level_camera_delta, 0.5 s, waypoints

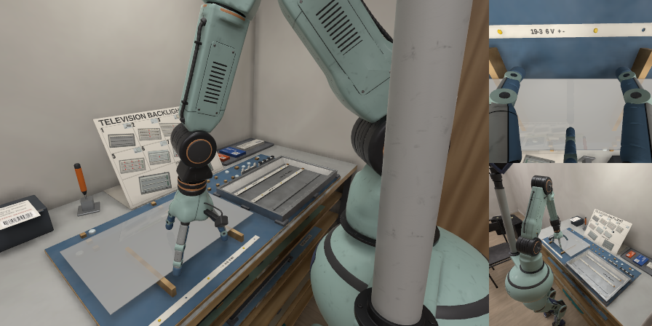R -121 400 489, -10 99 7, -93 -6 -37, 142, tips 0 -82 147, 71 41 147, -71 41 147. Base. Camera 440, 1 37 93, 100 -1 0

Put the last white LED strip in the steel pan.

R503479497500500500500t500500500i500500500m500499501 B500500500
